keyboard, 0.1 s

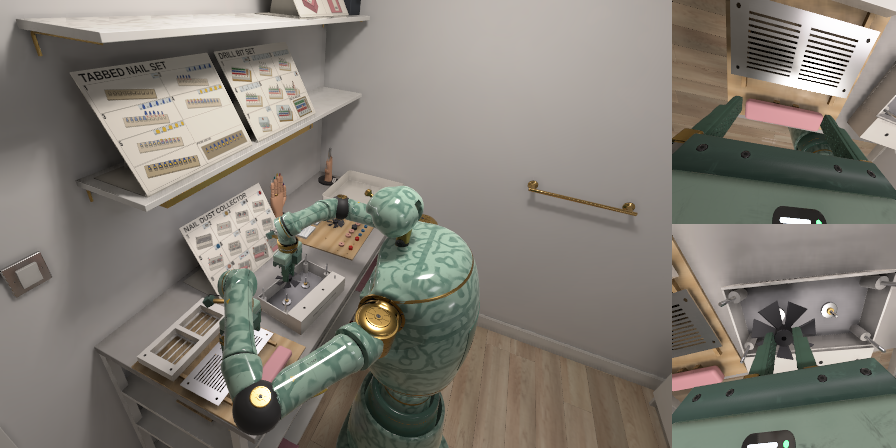R -109 843 941, 1 100 0, 43 -1 90, 25. L -197 817 635, -1 100 -1, 43 1 90, 110. Base. Camera 971, 4 55 84, 100 -7 0

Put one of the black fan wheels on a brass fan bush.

R> a1 f8 s3 x25
